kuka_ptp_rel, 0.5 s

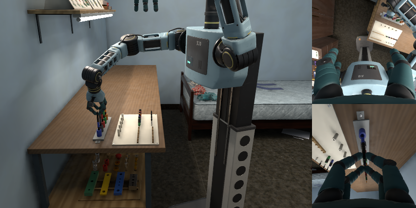R joints 87 26 -108 72 -98 91 -111, 529 -232 141, -10 -39 -92, 93 -36 5, 3, tips 19 -9 131, 19 10 131, -19 7 131, -19 -5 131. L joints 162 5 -120 67 -19 108 -37, 348 18 620, 0 0 -100, 0 -100 0, 112, tips 19 66 131, 19 -66 131, -19 -66 131, -19 66 131. Torso joints 786. Base. Camera 634 983 614, -30 -89 -35, -95 32 0

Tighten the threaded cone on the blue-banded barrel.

R: PTP_REL {A1 -4.55, A2 0.16, A3 7.79, A4 -15.12, A5 15.49, A6 1.65, A7 44.21}
R: GRIP(0.0)
L: PTP_REL {A1 0.10, A2 0.18, A3 0.00, A4 0.51, A5 0.01, A6 -0.29, A7 0.11}
SET_torso({t1 1.3})
